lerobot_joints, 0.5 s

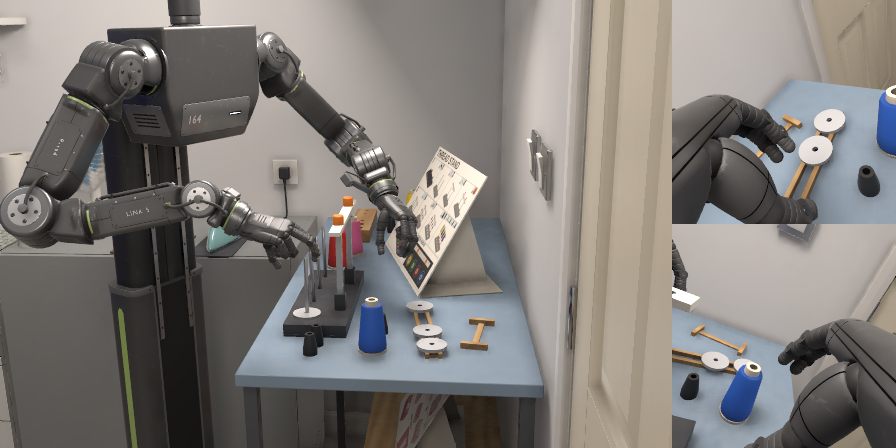R joints -9 41 -25 129 20 -41 38, 410 -112 1034, 21 42 -88, 92 22 32, 68, tips 12 -1 105, 20 80 105, 5 80 105, -8 34 55, -18 33 50. L joints 19 44 -46 114 24 -51 56, 475 115 1000, 5 -35 -93, -99 10 -9, 40, tips 13 -13 105, 20 -65 105, 5 -66 105, -8 -33 56, -18 -33 50. Torso joints 914. Base. Camera 1265 -1146 1449, -57 78 -25, 81 59 -3
{"right_j1.pos": -8.7, "right_j2.pos": 40.9, "right_j3.pos": -25.0, "right_j4.pos": 129.4, "right_j5.pos": 19.7, "right_j6.pos": -40.8, "right_j7.pos": 37.5, "right_grip.pos": 85, "right_thumb_x.pos": 12.4, "right_thumb_y.pos": -0.9, "right_thumb_z.pos": 104.6, "right_index_x.pos": 19.9, "right_index_y.pos": 79.6, "right_index_z.pos": 105.5, "right_middle_x.pos": 5.3, "right_middle_y.pos": 80.0, "right_middle_z.pos": 105.3, "right_ring_x.pos": -8.0, "right_ring_y.pos": 33.7, "right_ring_z.pos": 55.1, "right_little_x.pos": -17.8, "right_little_y.pos": 33.1, "right_little_z.pos": 49.6, "left_j1.pos": 18.7, "left_j2.pos": 43.7, "left_j3.pos": -45.8, "left_j4.pos": 114.4, "left_j5.pos": 23.8, "left_j6.pos": -50.9, "left_j7.pos": 56.4, "left_grip.pos": 49, "left_thumb_x.pos": 12.7, "left_thumb_y.pos": -13.1, "left_thumb_z.pos": 104.6, "left_index_x.pos": 19.9, "left_index_y.pos": -65.4, "left_index_z.pos": 105.2, "left_middle_x.pos": 5.3, "left_middle_y.pos": -65.6, "left_middle_z.pos": 105.4, "left_ring_x.pos": -8.0, "left_ring_y.pos": -33.4, "left_ring_z.pos": 55.5, "left_little_x.pos": -18.0, "left_little_y.pos": -32.6, "left_little_z.pos": 49.7, "t1.pos": 914.3, "forward.pos": 0.0, "left.pos": 0.0, "turn_left.pos": 0.0}

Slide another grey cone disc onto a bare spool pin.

{"right_j1.pos": -8.7, "right_j2.pos": 40.9, "right_j3.pos": -24.9, "right_j4.pos": 129.4, "right_j5.pos": 19.8, "right_j6.pos": -40.8, "right_j7.pos": 37.6, "right_grip.pos": 85, "right_thumb_x.pos": 12.5, "right_thumb_y.pos": -1.2, "right_thumb_z.pos": 104.6, "right_index_x.pos": 19.8, "right_index_y.pos": 79.8, "right_index_z.pos": 105.4, "right_middle_x.pos": 5.2, "right_middle_y.pos": 80.7, "right_middle_z.pos": 105.3, "right_ring_x.pos": -8.2, "right_ring_y.pos": 33.6, "right_ring_z.pos": 54.8, "right_little_x.pos": -17.2, "right_little_y.pos": 33.2, "right_little_z.pos": 49.8, "left_j1.pos": 19.6, "left_j2.pos": 42.6, "left_j3.pos": -47.0, "left_j4.pos": 113.9, "left_j5.pos": 27.8, "left_j6.pos": -54.9, "left_j7.pos": 54.2, "left_grip.pos": 50, "left_thumb_x.pos": 12.8, "left_thumb_y.pos": -13.3, "left_thumb_z.pos": 104.6, "left_index_x.pos": 19.9, "left_index_y.pos": -65.4, "left_index_z.pos": 105.1, "left_middle_x.pos": 5.3, "left_middle_y.pos": -65.9, "left_middle_z.pos": 105.1, "left_ring_x.pos": -8.1, "left_ring_y.pos": -33.3, "left_ring_z.pos": 55.5, "left_little_x.pos": -17.8, "left_little_y.pos": -32.6, "left_little_z.pos": 49.8, "t1.pos": 914.1, "forward.pos": 0.1, "left.pos": 0.0, "turn_left.pos": 0.0}
